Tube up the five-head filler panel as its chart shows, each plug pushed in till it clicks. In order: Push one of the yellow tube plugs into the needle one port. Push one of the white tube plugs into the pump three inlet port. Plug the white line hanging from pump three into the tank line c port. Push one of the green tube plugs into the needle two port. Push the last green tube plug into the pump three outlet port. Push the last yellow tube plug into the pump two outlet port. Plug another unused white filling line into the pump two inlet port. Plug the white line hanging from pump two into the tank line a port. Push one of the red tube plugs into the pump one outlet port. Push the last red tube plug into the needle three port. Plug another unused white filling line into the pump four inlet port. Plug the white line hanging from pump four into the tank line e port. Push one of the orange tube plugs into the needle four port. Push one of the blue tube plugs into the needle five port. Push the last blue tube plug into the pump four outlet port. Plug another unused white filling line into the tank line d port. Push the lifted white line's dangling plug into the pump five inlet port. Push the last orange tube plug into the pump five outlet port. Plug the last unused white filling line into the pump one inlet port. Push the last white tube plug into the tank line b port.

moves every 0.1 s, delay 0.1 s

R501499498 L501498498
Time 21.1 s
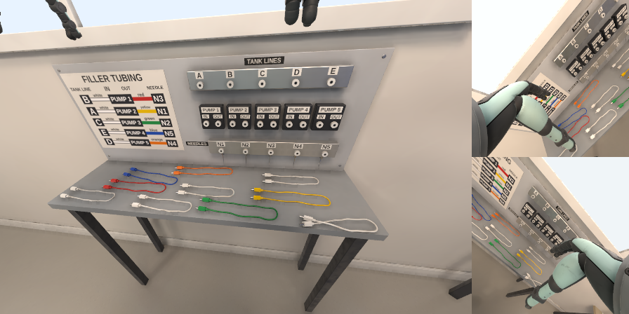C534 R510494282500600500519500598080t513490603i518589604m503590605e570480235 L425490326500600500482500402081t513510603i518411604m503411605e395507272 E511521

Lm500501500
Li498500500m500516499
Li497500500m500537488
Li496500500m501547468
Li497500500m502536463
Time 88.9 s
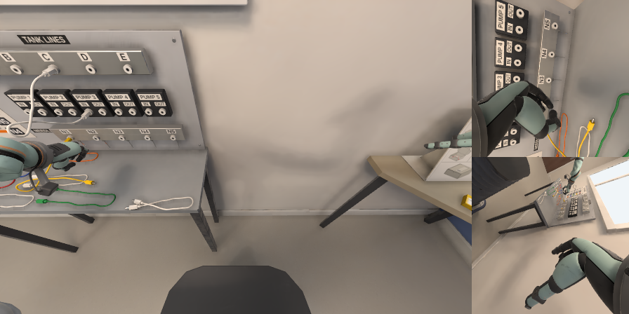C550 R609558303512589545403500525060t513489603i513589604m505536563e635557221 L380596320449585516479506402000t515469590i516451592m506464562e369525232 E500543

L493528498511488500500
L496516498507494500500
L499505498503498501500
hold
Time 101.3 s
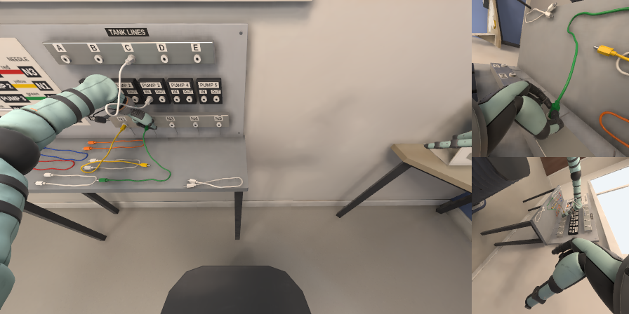C549 R609558303512588545403500525060t513489603i513589604m505536563e634557221 L406606381471585545406465505004t518473590i515451592m506462552e396551294 E500543

Lt496488494i502512494
Lt498492496i502508496
Lt500497499i501503499
L500499500t501500500i498500500
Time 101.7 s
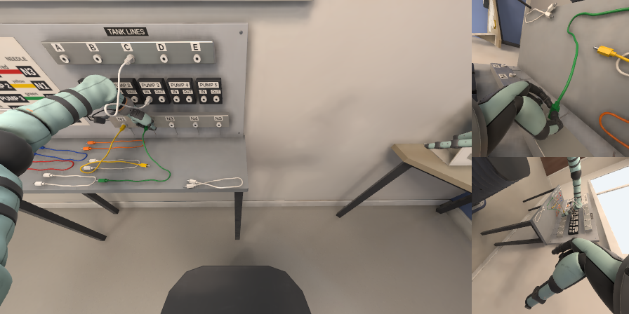C550 R610558303512588545403500525060t513489603i513589604m505536563e635557220 L406606380471585545406465505004t516473591i517451592m506462552e395551292 E500543

Lt501501500i499499500
Lt500502500i499498499
Lt500503500i499497499
Lt499506501i499493499m500500502
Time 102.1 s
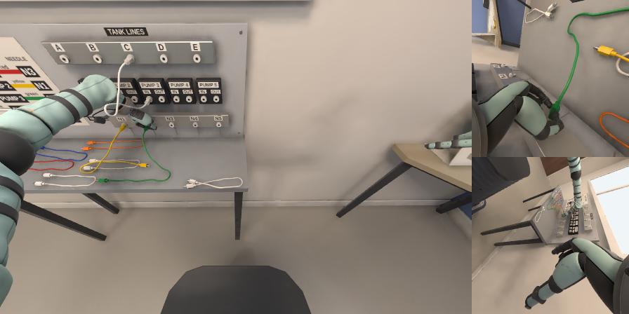C550 R609558303512589545403500525060t513489603i513589604m505536563e634557220 L406606380471585544406465505006t517475590i515449592m506462552e395551293 E500543

Lt498505500m500501505
Lt498502500m500502506
L499498498i500499500m500501506
Lt499499500m500500505
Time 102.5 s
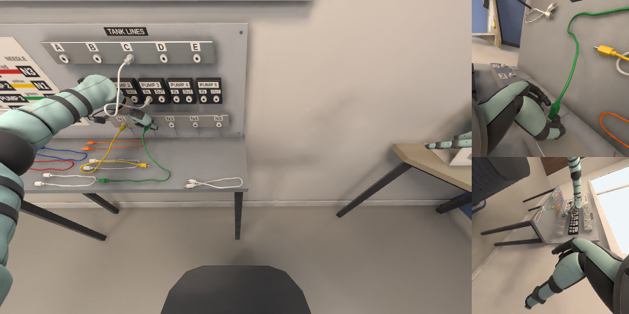C550 R609558303512589545403500525060t513489603i513589604m505536563e634558220 L406606380471585544406465505013t515479591i514443591m506464558e395551292 E500543

hold
hold
L501492490m500500501
L504486480t500497500i500502500
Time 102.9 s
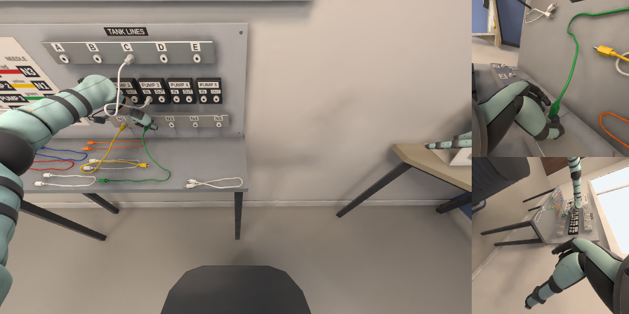C550 R609558303512589545403500525060t513489603i513589604m505536563e634557220 L406606379471585544406465505013t515478591i514443591m506464562e393550291 E500543

L505482468501496499500t500495500i501505500e472479474
L505481460501491498500
L499487457501483497500i501505500
L493495460502477496500t500498500i500505500
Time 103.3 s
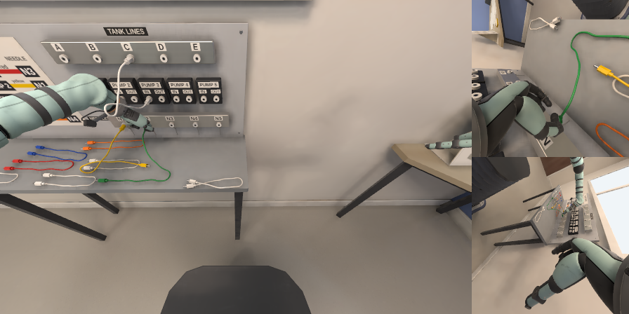C550 R610558303512589545403500525060t513489603i513589604m505536563e635558220 L408599365467584543406466495006t515474591i515448591m506464562e380540276 E500543

L487500467503475495500
L483503472503474495500t500498500i500502500
L482504476503474496500t500498500
L481504478504474496500t500499500
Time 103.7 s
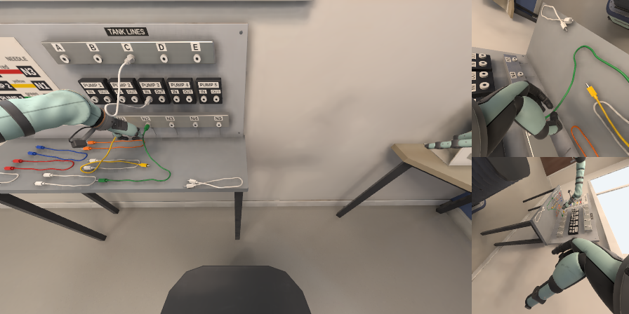C550 R610558303512589545403500525060t513489603i513589604m505536563e635557220 L401599352458584533414473457002t515472591i515452591m506464562e373536263 E500543

L480504479505474497500t500499499i500503499
L480504480505474498500t500498500i500500501
L480505482505474499500t500498499i500501499
L479506483505474499500t500499500i500499500
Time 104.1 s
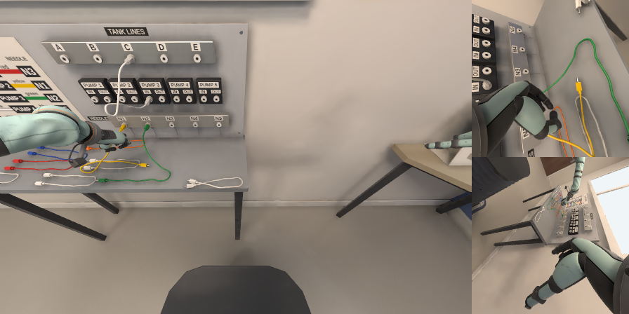C550 R610558303512589545403500525060t513489603i513589604m505536563e635557221 L392602343450584521436481425000t515470590i515453592m506464562e370534254 E500543

L478507483505474500500i500499500
L476508484505474500500
L474511484505473501500
L474515484505474502500
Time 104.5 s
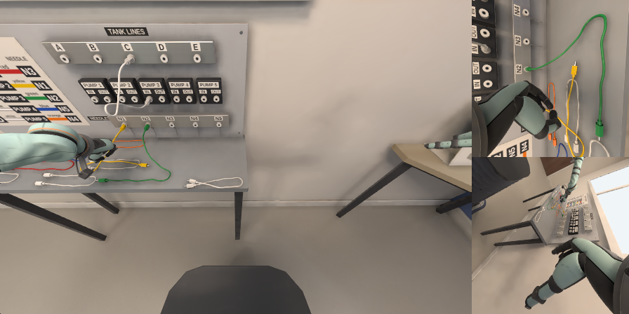C550 R609558303512589545403500525060t513489603i513589604m505536563e635557221 L382606335445583506470487405000t515470590i515452591m506464562e368535251 E500543

L477524486504478502500
L481531489503483502500t500503500i500497500
L489529493502490501500t499508500i499492500e502511512
L496523497i499492500
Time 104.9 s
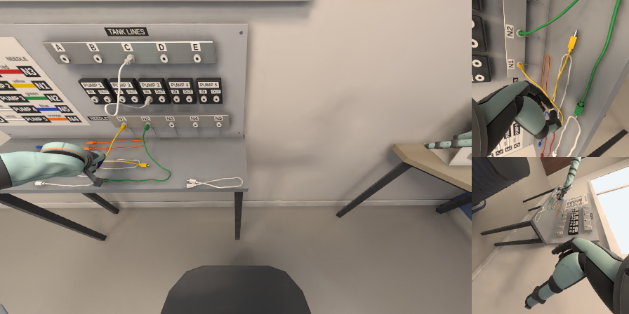C550 R610558303512589545403500525060t513489603i513589604m505536563e635557221 L373617330443582494500492400002t515471590i515450592m506464562e369539254 E500543

L500514499
L500507498
L500502498
hold
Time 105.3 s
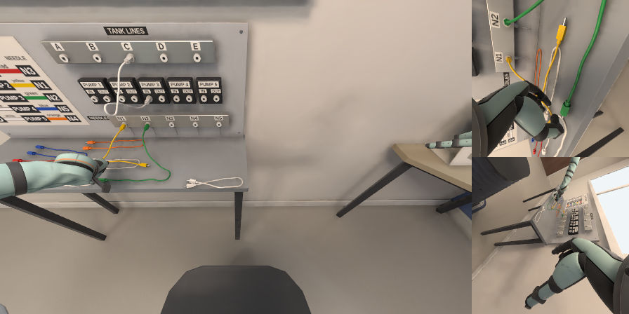C550 R610557303512588545403500525060t513489603i513589604m505536563e635557220 L372623329443582493501493400012t514477590i514443592m506464562e369541255 E500543

L500499500
hold
L500500499
L500506500500500501500
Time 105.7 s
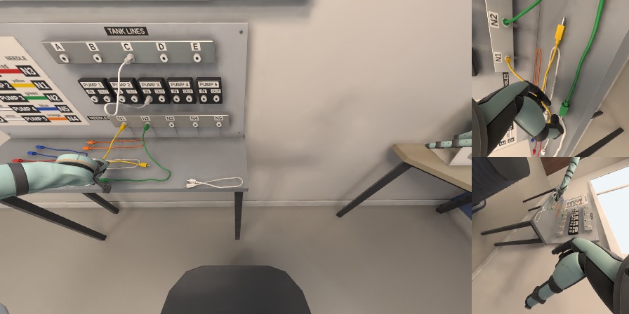C550 R610557303512589545403500525060t513489603i513589604m505536563e635557220 L372623329443582493501493400012t514478590i514443592m506464562e369541255 E500543

L500513501
L499515501500500501500
L499513500
L500508499
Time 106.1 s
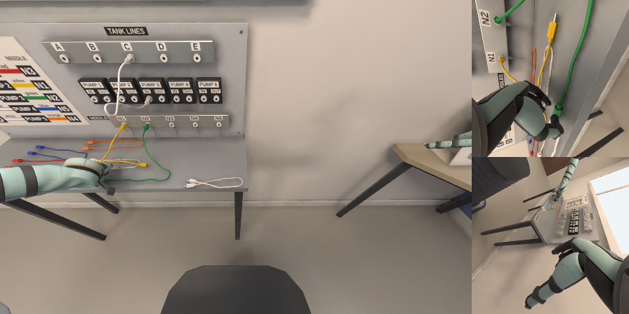C550 R610557303512589545403500525060t513489603i513589604m505536563e635557220 L372629330442581493501493400012t514478590i514443592m506464562e370545258 E500543

L500505498
hold
hold
Lt500497500i500502500
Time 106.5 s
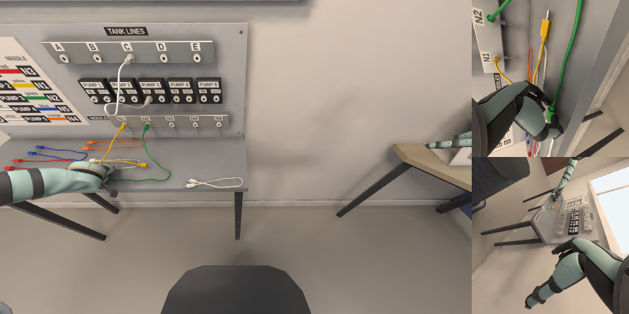C550 R609557303512588545403500525060t513489603i513589604m505536563e634557221 L372631330441581494501493400012t514478590i514443591m506464562e369546259 E500543

Lt501495500i501504500
hold
Li500504501
Li500504501
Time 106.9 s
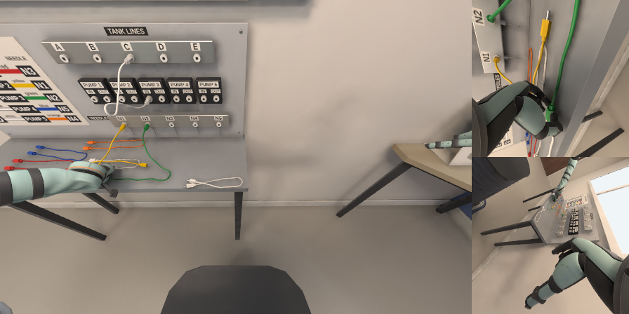C550 R609557303512589545403500525060t513489603i513589604m505536563e634557221 L372631330442581494501493400006t515474590i515446591m506464562e369546259 E500543

Lt500501500i500504501
Lt500501499i500502499
Lt500495497i501505497m500500498
Lt501489494i502509495m500500497
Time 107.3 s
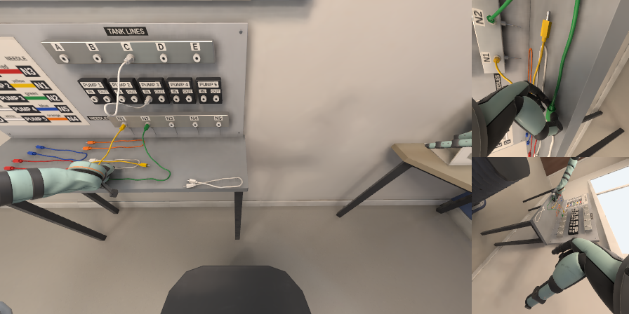C550 R609557303512589545403500525060t513489603i513589604m505536563e634557221 L372631330442581494501493400006t515474590i515448591m506464562e369546259 E500543

Lt501489495
Lt502489495i502510496m500500497
Lm500500497
hold
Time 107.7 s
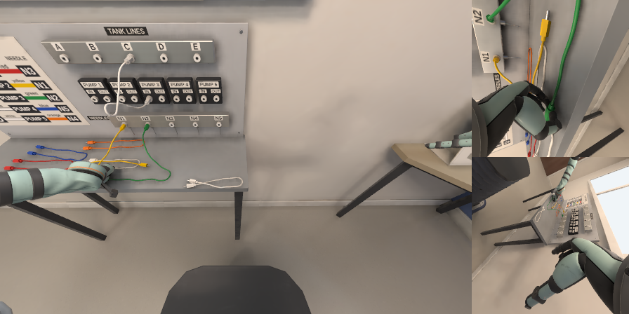C550 R609557303512589545403500525060t513489603i513589604m505536563e634557221 L372631330442581494501493400003t515472589i516449590m506464558e369546259 E500543

Lt501489495i501510496m500500497
Li501511496
L500499499
L499489499t501488494m500500498
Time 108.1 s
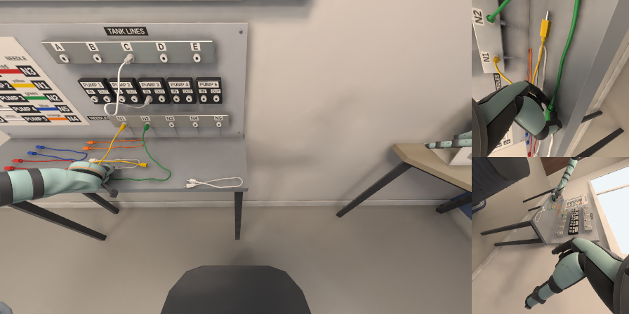C550 R609557303512589545403500525060t513489603i513589604m505536563e634557221 L372631330442581494501493400003t515472590i515450590m506464555e369546259 E500543

L499477499500501500500
L500462498499503500500t500492496i501507497m500499498
L500451497497506500500t500495498i501504498
L500444495494511500500t500494497i501505497m500499499
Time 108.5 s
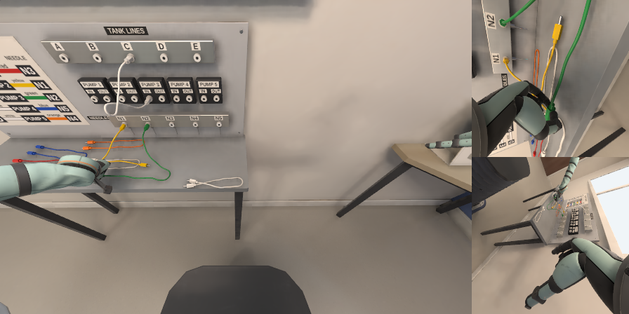C550 R610557303512589545403500525060t513489603i513589604m505536563e635557220 L372619329441581495498492400003t515472590i515450591m506463553e369538252 E500543

L501440493491516499500t500492497i501507497
L504439488489519499500t500491496i501508496
L511443484488521501500t501490495i502509496
L529457486488523502500t501489494i502510495
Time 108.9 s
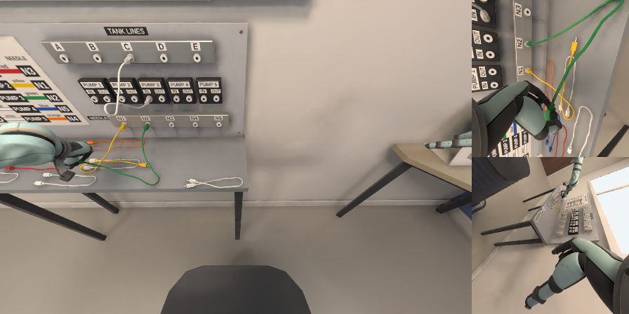C550 R610557303512589545403500525060t513489603i513589604m505536563e635557221 L374594326441581498473479406003t515472590i515450591m506462552e368528239 E500543

L546472491487524503500t501488494
L555483495486525504500t501487494i502512494
L558489498487525505500
L558493500488525507500e509498540
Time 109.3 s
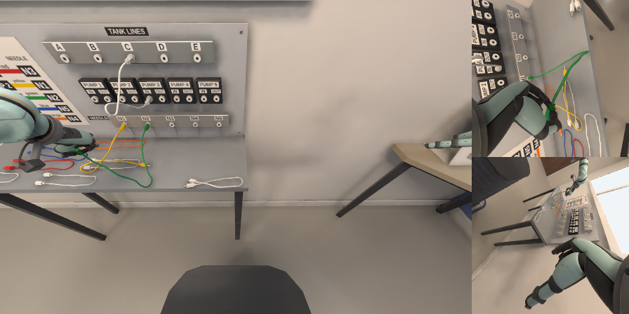C550 R609557303512589545403500525060t513489603i513589604m505536563e635557221 L394583323437577506444460427003t515471590i515450591m506462552e369528246 E500543

L557496502488525508500e514497547
L557496508490525509500t501489495i502510495e520501554
L555496516491524510500t501491495i502509495e526502557
L543497531492523510500t501492496i501508496
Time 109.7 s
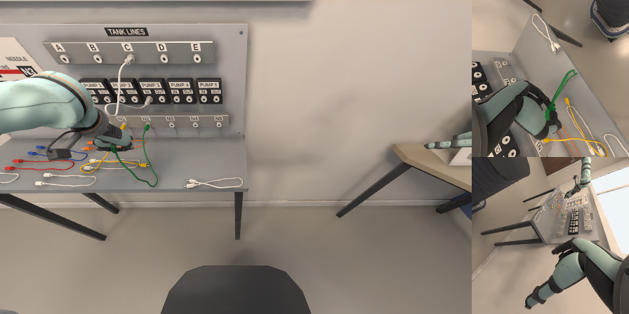C550 R609558303512588545403500525060t513489603i513589604m505536563e635557221 L419581327432571519429442460003t515471590i516450591m506462552e378528269 E500543

L529498545494522510500t501491495i501509495
L514498554496521510500t501489495i501510495
L503497557498519509500t501488494i502511494
L498496555499515508500t501487494i502512494
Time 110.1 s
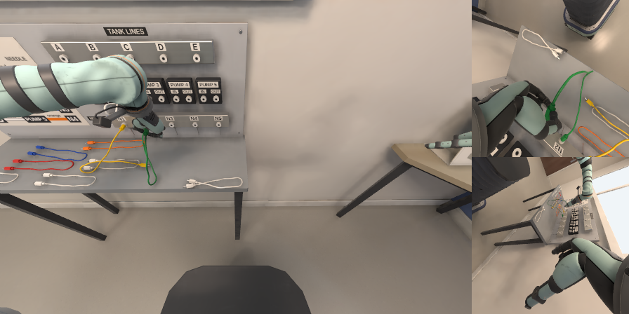C550 R609558303512589545403500525060t513489603i513589604m505536563e634557220 L430580348430562535431428490003t515472590i515450591m506462552e391531287 E500543

L497494551500512506500
L497494541501507503500
L498495531
L498496519
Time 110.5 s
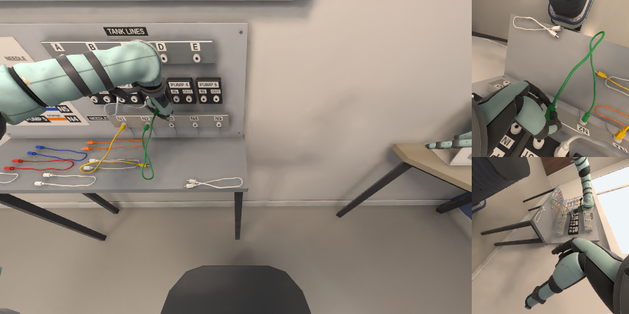C550 R609558303512589545403500525060t513489603i513589604m505536563e634557220 L430578369431558544436424501003t515471591i515450591m506462552e402535296 E500543

L497497510
Lt501489494i502510494
L497499500t501493497i501507497
Lt501495497i501505497
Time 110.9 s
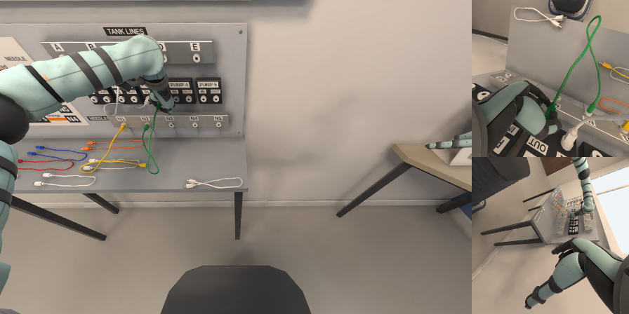C550 R609558303512589545403500525060t513489603i513589604m505536563e634557220 L429578373432558544436424500003t515471591i515450591m506462552e403535297 E500543

hold
hold
hold
hold
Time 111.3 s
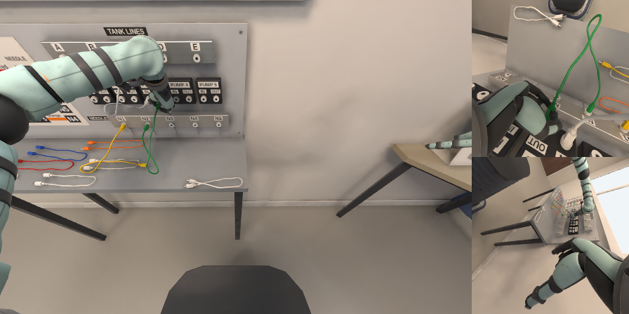C550 R609558303512589545403500525060t513489603i513589604m505536563e634557220 L429578373431558545436423500003t516472590i515450591m506462552e403535297 E500543

L498499499
hold
hold
hold
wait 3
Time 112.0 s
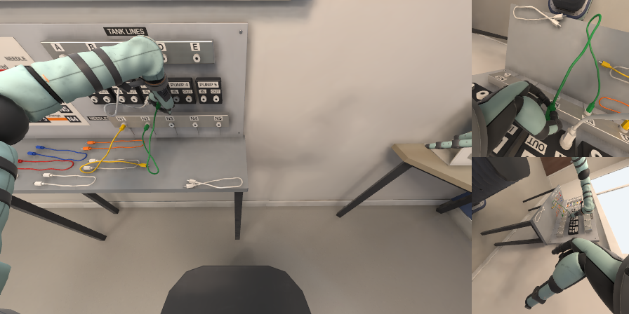C550 R609558303512589545403500525060t513489603i513589604m505536563e634557220 L429578373431558545436423500003t516472590i515450591m506462552e403536297 E500543

hold
L501498501
L502497503
L501497504
L499498504
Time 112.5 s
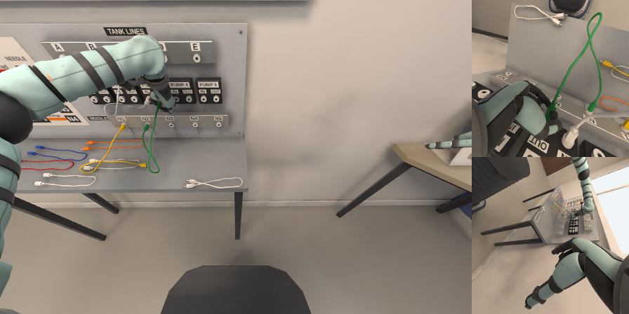C550 R609558303512589545403500525060t513489603i513589604m505536563e634557220 L430578375431558544436424500003t516472590i515450591m506462552e405536298 E500543

L498498504499501500500
L498498503498502500500
L498497504497503500500
L498498504497503500500
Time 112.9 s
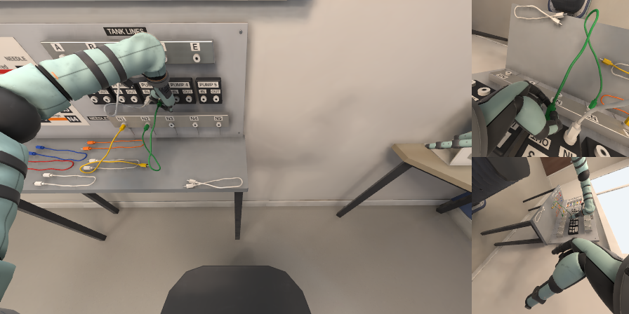C550 R609558303512588545403500525060t513489603i513589604m505536563e634557220 L429577377433559544436424504003t516472590i515450591m506462552e407536299 E500543

L498498502498502500500t499494498i501506498
L498499501t499492497i501507497
Lt499491496i501509496
Lt500490495i502510495
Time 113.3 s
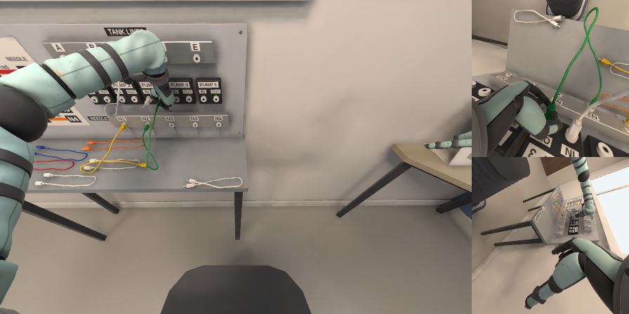C550 R609558303512588545403500525060t513489603i513589604m505536563e634557221 L429577378433560545436424507003t516472590i515450591m506462552e408536300 E500543

Lt500489495i502511495
Lt500487494i502512494
hold
hold
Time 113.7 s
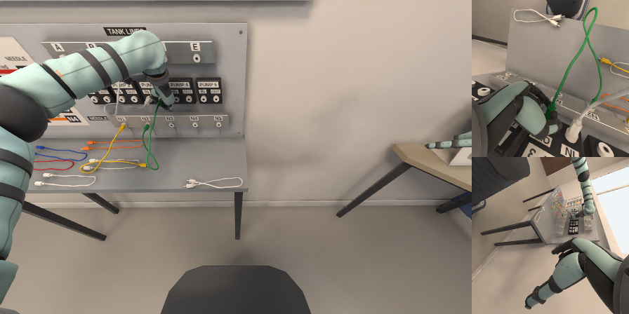C550 R609558303512588545403500525060t513489603i513589604m505536563e634557220 L429577378433560545436424507003t516471590i515450591m506462552e408536300 E500543

L498499501499501500500t501486492i503514491
L498499503t501482490i504517489
L498499504t501482489i504517488
L498498505i504518488
L498498505
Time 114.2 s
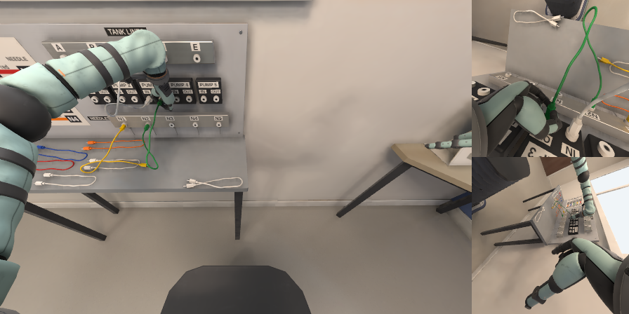C550 R609557303512588545403500525060t513489603i513589604m505536563e634557221 L429577379434560545436424508002t516471590i515450591m506462552e410537301 E500543

L497498505
L497499505
hold
L499499503
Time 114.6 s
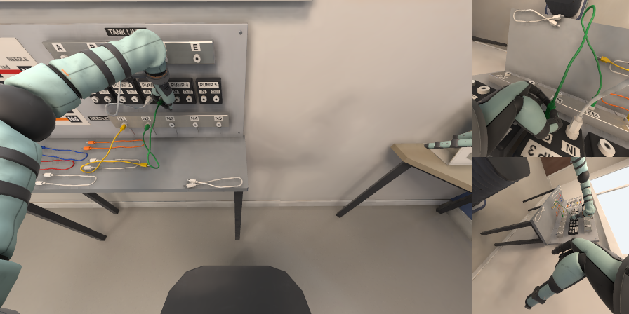C549 R609558303512588545403500525060t513489603i513589604m505536563e634557221 L429577380434560545436424508002t517470589i515450591m506462552e411537302 E500543

L499499502
L499498502
hold
L499498502
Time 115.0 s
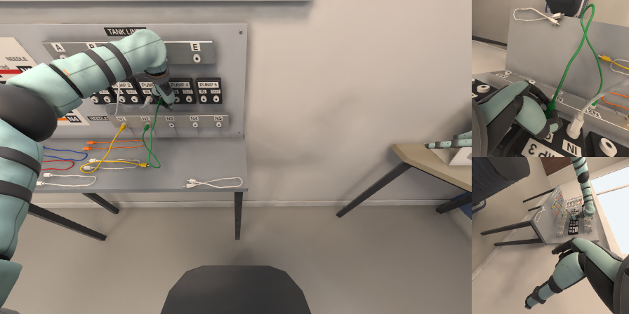C550 R609557303512588545403500525060t513489603i513589604m505536563e634557221 L429577381434560545436424508002t517470589i515450591m506462552e411537302 E500543

hold
L498498502t499483491i504519487
hold
hold
L499499499t498485492i503518488
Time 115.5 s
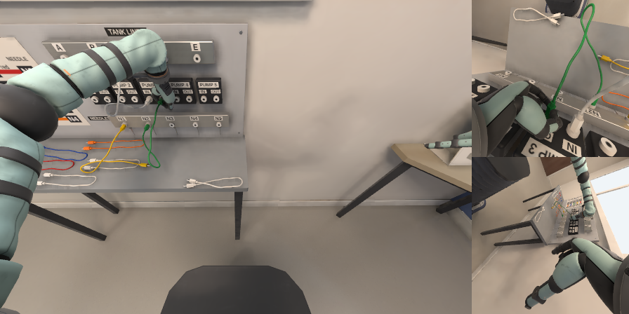C550 R609558303512588545403500525060t513489603i513589604m505536563e634557221 L429577381434560545436424508002t517470590i516450591m506462552e411537302 E500543

L499499497t498488495i503515491
Lt497490496i502513492
Lt499493497i502509494
Lt500498499i501504498
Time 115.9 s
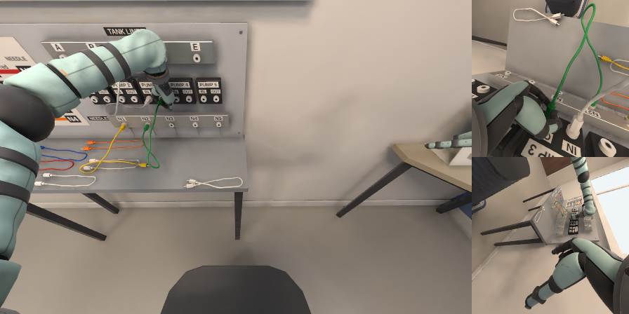C550 R609558303512589545403500525060t513489603i513589604m505536563e634557220 L429577380434560545436424508002t516471590i516450592m506462552e410537301 E500543

Lt501500500i499500500
L498499500t500501500i499499500
Lt500501500i500498500
Lt499502500i500498500
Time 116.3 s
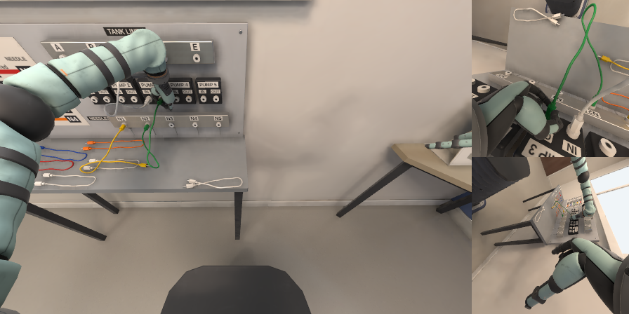C550 R609558303512589545403500525060t513489603i513589604m505536563e634557220 L429577380434560545436424508005t517472590i515448592m506462552e410537301 E500543

L499499499t499505500i500495500m500500502
Lt498506500i499495500m500501505
Lt498504500i499497500m500502506
L500497497m500501506
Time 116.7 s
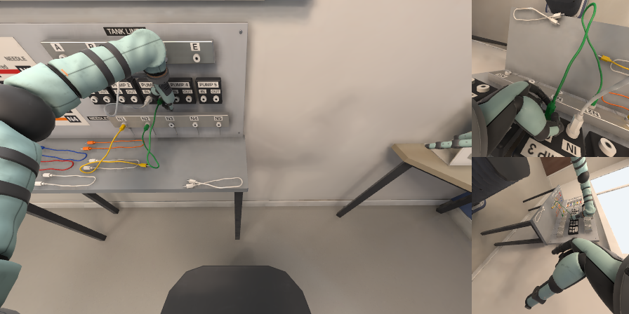C550 R609558303512589545403500525060t513489603i513589604m505536563e634557220 L429577380434560545436424508012t515477590i515443592m506463556e410537300 E500543

L504493489m500500505
L509489479t500497500i500503500m500499504
L512486466500499498500t500495500i500505500
L512486454499498495500i501505500e475482482
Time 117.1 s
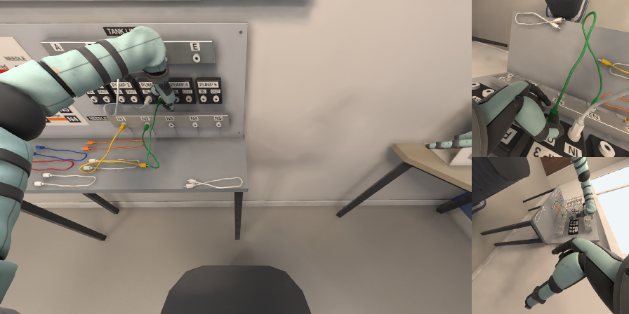C550 R609558303512589545403500525060t513489603i513589604m505536563e634557220 L432574373434560545436424508010t514477590i514444592m506463562e405533297 E500543

L508490445499497491500i501505500
L502494440499495487500i501505500
L496497439499494484500t500499500
L490496440500493482500t500498500i500502500
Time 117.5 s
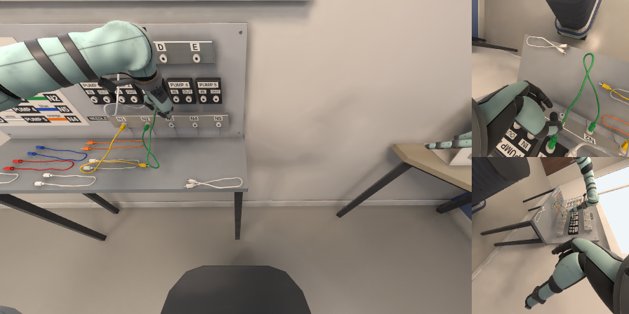C550 R609558303512589545403500525060t513489603i513589604m505536563e634557220 L436571350441569542425434504004t515473590i515451592m506463562e389528283 E500543

L478493444500493481500t500498500
L466489449501492480500t500500499i500501499
L458486456502492480500t500498498i500504498m500500498
L453485461503492480500t501500500i500501500m499500500
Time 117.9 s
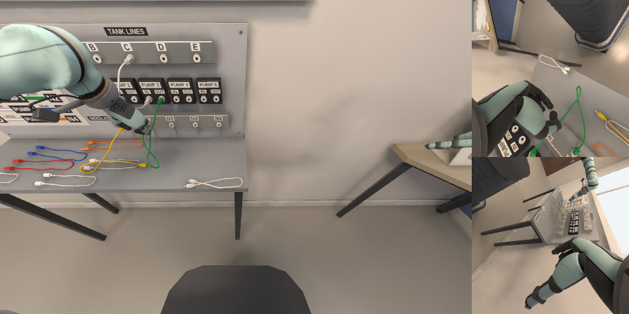C550 R610558303512589545403500525060t513489603i513589604m505536563e634557220 L426568327459582540410458493001t515471590i515452591m506463562e371527253 E500543

L450484465504492481500t500498499i500502499m500500499
L449483467504492482500t500499501i500498501m500500501
L449483469504493484500e507496433
L451484471504494486500e509502446
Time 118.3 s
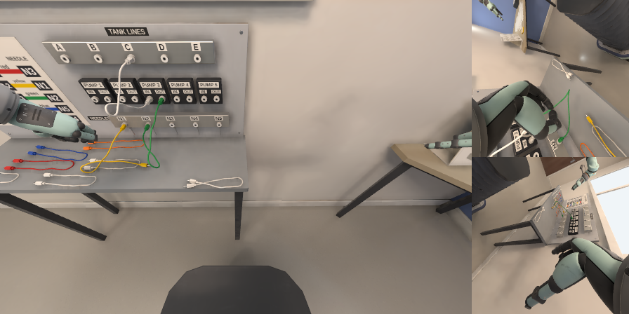C550 R610557303512588545403500525060t513489603i513589604m505536563e635557221 L405562312478588542403485480000t515470590i516453591m506463562e371523220 E500543

L457487475504495490500e509503460
L465489480502496493500e507503472
L480493488501498496500e504503486
L493497496
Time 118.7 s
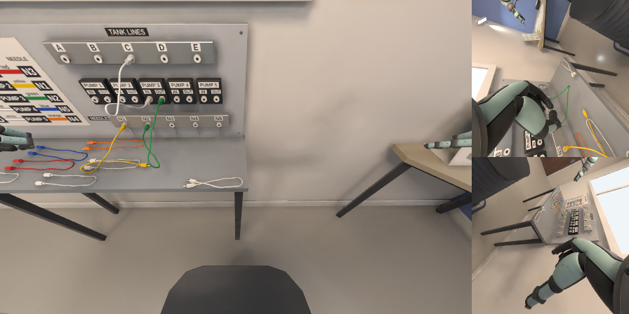C549 R610558303512588545403500525060t513489603i513589604m505536563e635557221 L389557302488588545404500474000t515470590i516452592m506463562e374524207 E500543

hold
hold
hold
hold
